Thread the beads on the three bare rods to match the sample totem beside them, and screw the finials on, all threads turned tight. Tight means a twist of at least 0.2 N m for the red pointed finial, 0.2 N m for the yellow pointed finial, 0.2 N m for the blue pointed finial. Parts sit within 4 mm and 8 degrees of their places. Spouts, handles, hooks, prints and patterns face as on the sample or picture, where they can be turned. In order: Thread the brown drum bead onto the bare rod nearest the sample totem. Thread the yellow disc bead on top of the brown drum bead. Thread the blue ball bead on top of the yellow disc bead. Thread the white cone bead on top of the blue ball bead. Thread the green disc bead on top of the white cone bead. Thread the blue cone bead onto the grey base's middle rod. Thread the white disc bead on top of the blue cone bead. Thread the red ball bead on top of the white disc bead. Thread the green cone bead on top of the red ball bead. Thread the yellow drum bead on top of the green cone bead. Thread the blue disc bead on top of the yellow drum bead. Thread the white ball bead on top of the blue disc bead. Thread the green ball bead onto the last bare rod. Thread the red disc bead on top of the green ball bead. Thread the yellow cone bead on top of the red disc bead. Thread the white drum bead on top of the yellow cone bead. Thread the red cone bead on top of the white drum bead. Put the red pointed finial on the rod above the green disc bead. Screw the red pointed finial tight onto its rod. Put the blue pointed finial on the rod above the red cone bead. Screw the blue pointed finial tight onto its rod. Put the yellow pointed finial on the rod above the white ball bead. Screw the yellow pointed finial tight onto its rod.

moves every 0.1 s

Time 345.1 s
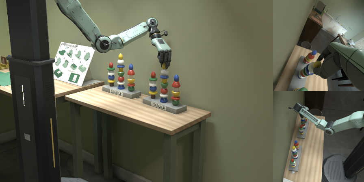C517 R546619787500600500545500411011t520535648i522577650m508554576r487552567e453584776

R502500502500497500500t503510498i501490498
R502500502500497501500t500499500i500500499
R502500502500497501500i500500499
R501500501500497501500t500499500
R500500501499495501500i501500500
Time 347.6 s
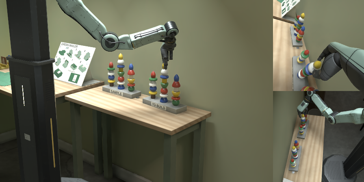C517 R547619787500600500492500600024t519526649i520587650m508552589r487549579e467577753

R500499501500465501500
R500499500500469500500
R499499500500479500500
hold
hold
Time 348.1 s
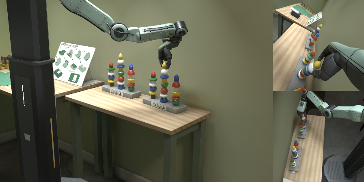C517 R547618788500600500454500589024t519526649i520587650m508552589r487549579e480564756

hold
R500500500500501500500
R501500500500502500500t500504500i500497500
R500500500500503500500t500508500i500493500
R500500500500503500500t500510500i501490500
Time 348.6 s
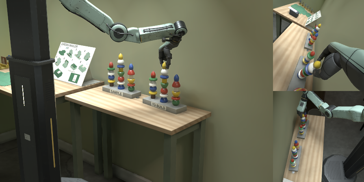C517 R547619788500600500457500590017t519531649i520583650m508552589r487549579e479565756

R500500500500503500500t500511500i501489500
R500500500500505500500t500504500i500494500
R500500500500514500500t501508497i501492497m500500499r500500499
R500500500500525500500t503518494i503482494m500500496r500500496
R499501500500533500500t503526491i504475491
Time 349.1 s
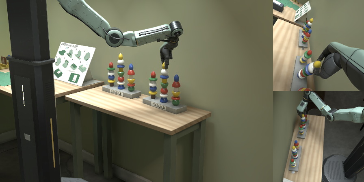C517 R547619788500600500485500599011t519535648i521578650m508552587r487549577e473571754

R499500500500537500500m500500496r500500496
R499500500500539500500t504527491i505474491m500500496r500500497
R499500500500540499500m500500496r500500497
R499500501500540499500m500500496r500501497
R498500501500539500500
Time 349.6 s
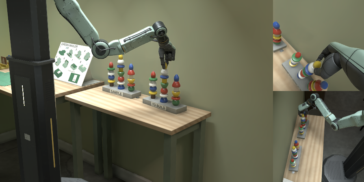C517 R547619787500600500557500582010t517535648i523577650m508552581r487549572e454587753

R498500501500538500500t507527491i502475491m500500496r500501497
R499500502499537500500
R499500502499536500500m500501497r500501497
R499500502499535499500
R499500502499535499500
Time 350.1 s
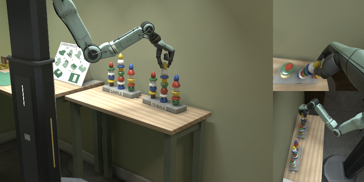C517 R547619787500600500596500526011t517535648i521577650m508553577r487551568e442594758

R499500502499535500500t508528491m500501499r500501499
R500500503499535500500
R500500503499535500500
R500500503499535500500
R500500503499537500500
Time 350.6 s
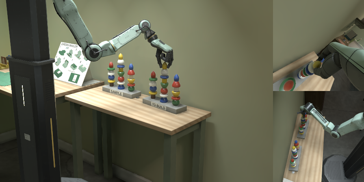C517 R546619787500600501592500460011t518535648i521578650m508554576r487551567e441593765

R501500503499539501500
R501500503499540501500
R501500503499537500500
R502500503499531500500
R502499503499519501500
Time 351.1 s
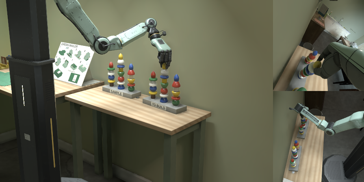C517 R546619787501600500548500412011t518535648i521578650m508554576r487551567e452585775

R502499502499508501500
hold
Rt509527490
Rt507523493i503479493
R502500502500498501500t503510498i501491498
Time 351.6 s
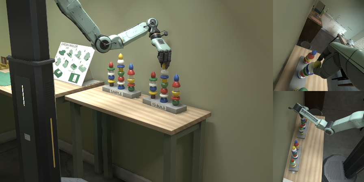C517 R546619787500600500545500411012t520535648i521578650m508554576r487552567e453584777

R502500502500497500500t498500500i501500500
R502500502500497500500t498499500i501500500
R502500502500497501500i500501500
R501500501500497501500t501499500
R500500500500496500500t501498500i500501500
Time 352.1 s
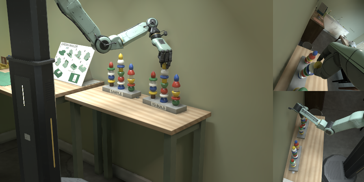C517 R547619788500600500550500413015t518533649i521580650m508554576r487552567e453584776

R500500500500488500500t501493500i499506500m500499503r500499502
R500500500500477500500t501492500i499507500m500499507r500499506
R499500499500468500500t501495500i499505500m500500507r500499506
R499500499500463500500t501498500i500501500m500500507r500499507
R499500500500462500500m500500503r500499506
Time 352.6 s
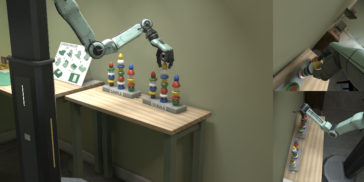C517 R546619788499600499587500451025t519526649i520587650m508553584r487550575e445591769

R500500500500463500500m500500503r500498505
R500500500501463500500m500500503r500499503
R500500499501464500500
R500500499501465500500m500500502
R500501500501465500500m500500502
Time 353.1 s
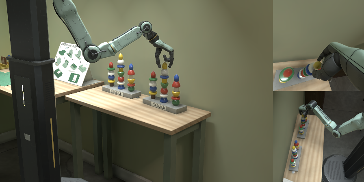C517 R546619787500600499598501517025t519526649i520587650m508553588r487548579e440594760

R500501500501464500500
R501500499501464500500
R501500499501464500500
R500500500501463501500
R500500500501463501500
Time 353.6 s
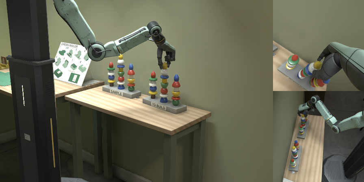C517 R546619787500600499564500576025t519526649i520587650m508553589r487548579e448591755

R501499500501462501500
R500500500500460501500
R500500500500459501500
R500499500500461501500
R500499500500462501500
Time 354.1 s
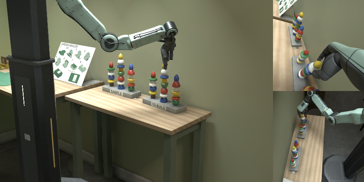C517 R547619787500600499495501600025t519526649i520587650m508553589r487548579e467578753

R500499500500464501500
R500499501500468501500
R500499501500477500500
R500499500500489500500
hold
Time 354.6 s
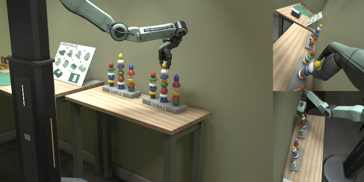C517 R547619788500600500454500589025t519526649i520587650m508553589r487548579e480563756

hold
hold
hold
hold
hold
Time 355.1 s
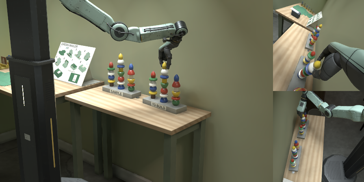C517 R547619788500600500454500589025t519526649i520587650m508553589r487548579e480563756

R501500500
hold
hold
hold
R499500501500501500500t500503500i500496500
R499500500500503500500t500507500i500492500
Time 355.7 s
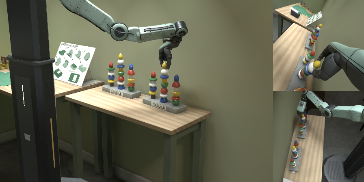C517 R547619788500600500456500590022t519527649i520585650m508553589r487548579e480563756

R499499500500503500500t500510500i501490500
R499499500500503500500t500511500i501489500
R500500500500503500500t500504500i500498499
R500501500500504500500t501508497i501489496m500500499r500500499
R500501500500514500500t502518494i503479493m500500496r500500496
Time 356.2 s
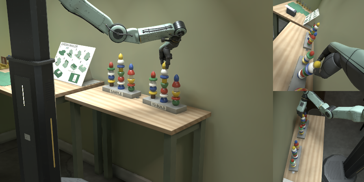C517 R547619788500600500464500593012t519534648i520578650m508553589r487548579e478566755

R500500499500525500500t504525491i505472490
R499500499500533500500t503522493i504477492m500500496r500500496
R499500499500537500500t504523492i504476491m500500496r500500497
R498500500500539499500t505524492i504474491m500500496r500500497
R498500500500540499500m500500496r500501497
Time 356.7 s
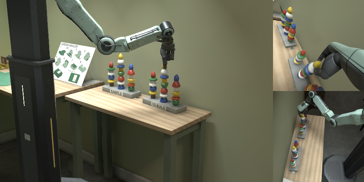C517 R547619787500600500529500596011t518535648i521577650m508553582r487549573e462582753

R498500501500541500500i504475491m500500496r500501497
R498500501500540500500
R498500501500538499500m500500497r500501497
R499500502500537499500
R499500502499536500500m500501498r500501498
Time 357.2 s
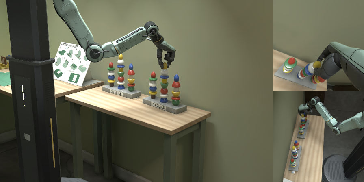C517 R547619787500600500586500551011t517534648i521577650m508553577r487550568e445592756

R499500502499535500500
R499500503499535500500
R499500503499535500500
R499500503499535499500t507525492r500501499
R500500503499535499500
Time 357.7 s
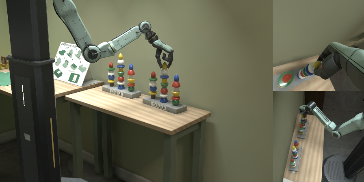C517 R546619787500600500599500487011t517535648i521577650m508554576r487551567e440594762

R500500503500536500500
R500500504500537500500
R501500504499539501500
R501500504499540501500
R502500504499537500500
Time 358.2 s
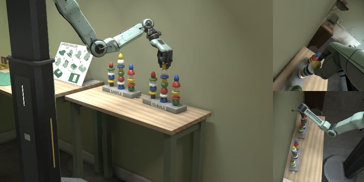C517 R546619787500600501565500424011t517535648i521577650m508554576r487552567e447589772

R502500504499531500500
R502499503499519501500t509525492
R502499503500508501500
hold
hold
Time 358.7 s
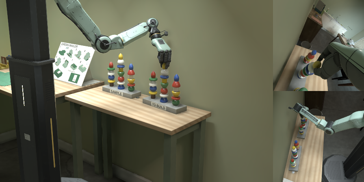C517 R546619787500600500545500410012t518535648i521577650m508554576r487552567e454584776

R502500503500498500500t507521493i504479493
R503500503500497500500t503509498i501491498
R503499503500496500500t499500500i499500500
Rt500499500i500500499
R502500503500497500500i500500499
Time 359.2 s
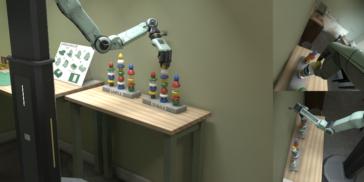C517 R546619787500600500548500413015t517533648i520580650m508554576r487552567e453584776

R501500502500495500500t501499500
R500500501500485500500t501498500i500501500
R500500500500475500500t501494500i499505500m500499503r500499502
R499500499500467500500t501493500i499507500m500499507r500498506
R499500499500463500500t501495500m500500507
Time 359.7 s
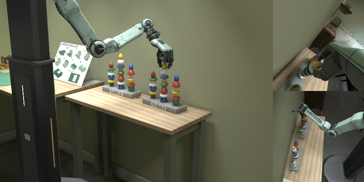C517 R546619788500600500580500441023t518527648i520586650m508553581r487550571e446589771

R500500500500462500500i500502500m500500507r500499507
R501500500500463500500m499499506r500499506
R500500500501463500500r500499506
R500500499501464500500m500500503
R500500499501465500500t501500500
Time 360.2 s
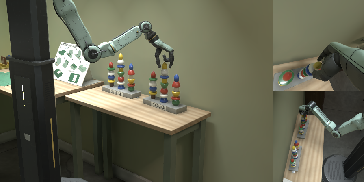C517 R547619788500600499600500507025t519525648i520587650m508552588r487549579e440594762

R500500499501465500500
R500501500501465500500m500500501
R500501500501464500500
R500500500501463500500
R501499499500463501500
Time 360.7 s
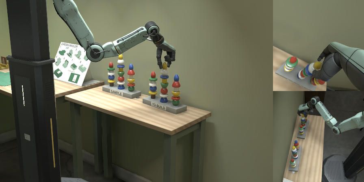C517 R547619788501600499573500569025t519525648i520587650m508552589r487549579e446592755

R501500499500463501500
R501500500501462501500
R500500500501460501500
R500500500500460501500
R500499500500461501500
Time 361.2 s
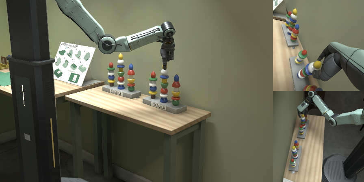C517 R547619787501600500507500600025t519525648i520587650m508552589r487549579e464580753

R500499500500462501500
R500499501500465501500
R500499501500469501500
R500499500500479500500
hold
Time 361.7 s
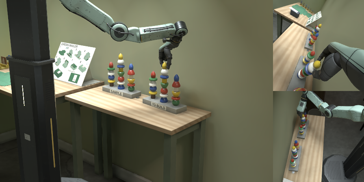C517 R547619788500600500455500589025t519525648i520587650m508552589r487549579e480564756

hold
hold
R500500500500501500500t500499500i500501500
R500500501500502500500t500503500i500497500
R500500501500503500500t500506501i500493501
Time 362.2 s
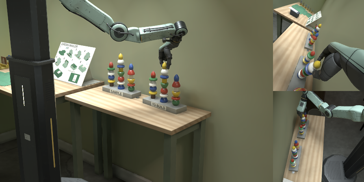C517 R547619788500600500457500590023t519527648i520586650m508552589r487549579e480564756

R499500500499503500500t500510501i501490501
R499500499500503500500t500510500i501489500
R499499500500505500500t500511500
R500499500500514500500t501505499i501492498
R500500500500525500500t502515495i503483494m500500497r500500497
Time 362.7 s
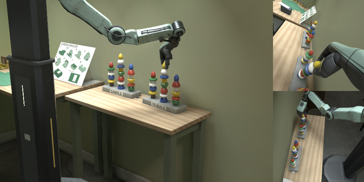C517 R547619788500600500473500596012t519533649i521578651m508552589r487549579e476568755

R499500500500533500500t503525491i504473490m500499496r500500496
R499500500500537499500t504527490i505472489
R499499500500539499500t505528491i505472490m500500496r500500497
R499499500500540500500m500500496r500500497
R499499500500540500500t507528491m500500496r500500497
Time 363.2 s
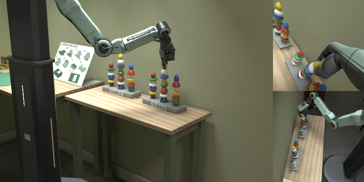C517 R547619787499600500544501590011t516534648i522576650m508552583r487549574e458585753

R499499500500539499500m500500496r500501497
R499499501500539499500m500500496r500501497
R499499501500538499500
R499499501499536499500t508528491m500501497r500501497
R499499502499535500500
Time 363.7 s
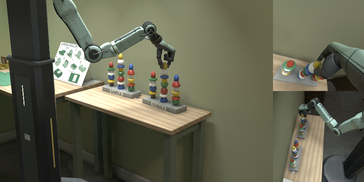C517 R547619787500600500592500539011t517534648i522576650m508553577r487550569e443593757

R499499502499535500500
R499500502499535499500t509529490m500501499r500501499
R499500502499535499500
R499499503499535500500
R500499503499536500500
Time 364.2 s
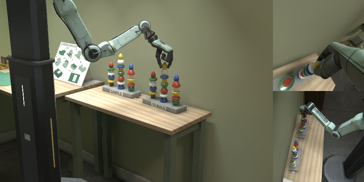C517 R546619787500600500596500473011t517534648i522576650m508554576r487551568e440594763

R500500503499537500500
R500499503499538500500
R501499503500540501500
R501500503500537501500t509528491
R501499503499531501500
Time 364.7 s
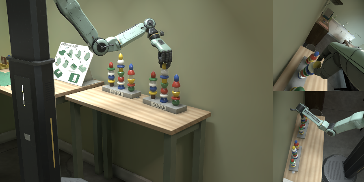C517 R546619787500600501556500417011t518534648i522577650m508554576r487551568e449587774

R501499503499520500500
hold
hold
R502499503500498501500t508524492i503477492
R502499503500497501500t503510498i501490498
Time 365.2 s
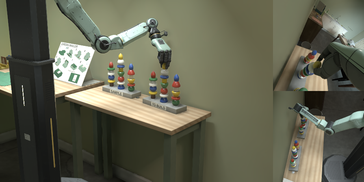C517 R546619787500600500546500411012t518534648i521577650m508554576r487551568e453584776

R502499503500497501500t499500500i501500500
R501499502500497500500t500499500i501500500
R501500502500497500500i500500499
R501500502500495500500t501499500
R501500501500485500500t501498500i500501500
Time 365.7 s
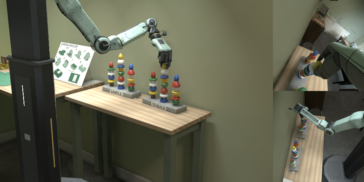C517 R547619788500600500554500416015t518533649i521580650m508554576r487551568e452585776

R500500500500475501500t501495500i500504500m500499503r500499502
R499500500500467501500t501493500i499508499m500499507r500499506
R499500500500463500500i499506499m500498509r500497508
R500500499500462499500i499503500m500500507r500498508
R500500499500463499500m500500506r500499506
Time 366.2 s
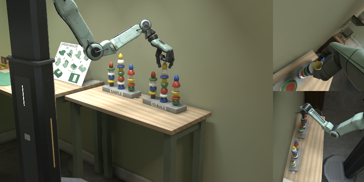C517 R546619788500600499594500466025t519526649i520588650m508552586r487548577e442592767

R500500500501463500500i500499500
R500500500501464500500i500499500
R500500499501465500500m499500501
R500501499501465500500
R501500500501464500500
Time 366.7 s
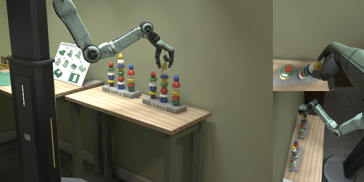C517 R546619788500600499594500533025t519525649i520587650m508552589r487548579e441594759

R500500500500464501500
R500501499500464501500
R501500499501463501500
R501500500501462501500
R500500500501461501500
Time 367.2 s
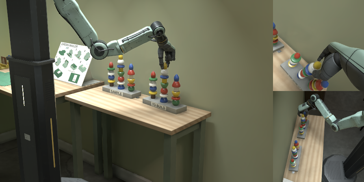C517 R547619788500600499550500587025t519525649i520587650m508552589r487549579e452588754

R500500500500460501500
R500500500500460501500
R500499500500461501500
R500499500500462501500
R500499500500465501500
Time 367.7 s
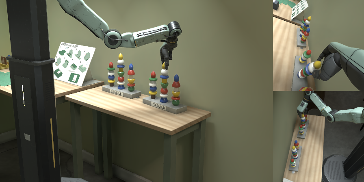C517 R547619787500600500478500598025t519525649i520587650m508552589r487549579e471573754

R500499501500469501500
R500499501500479500500
hold
R499500499500499500500
hold
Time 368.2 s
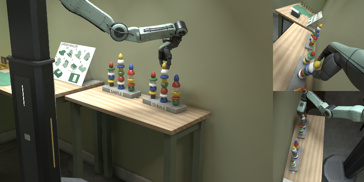C517 R547619788500600500454500589025t519525649i520587650m508552589r487549579e480564756

hold
hold
R500500501500501500500t501502500i500497500
R500500501500502500500t500506500i500494500
R500499500500503500500t501509500i501491500
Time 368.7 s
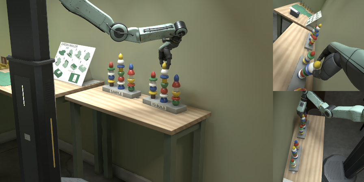C517 R547619788500600500456500590019t519529649i520583650m508552589r487549579e479564756

R499499500500503500500t500511500i501489500
R499500500500503500500t500511500
R500500500500505500500t500500499i500498500
R500501500500514500500t501509497i501489496m500500499r500500499
R500501500500525500500t503520493i503478492m501500496r500500496
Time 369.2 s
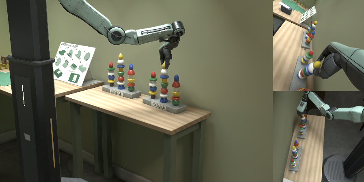C517 R547619788500600500473500596012t519533648i521577650m508552588r487549579e476568755

R500500500500533500500t504527491i505473490
R500500500500537500500m500500496r500500496
R499500500500539499500t504527491i504473490m500500496r500500497
R498500500500540499500m500500496r500500497
R498500501500540500500t506527491m500500496r500501497
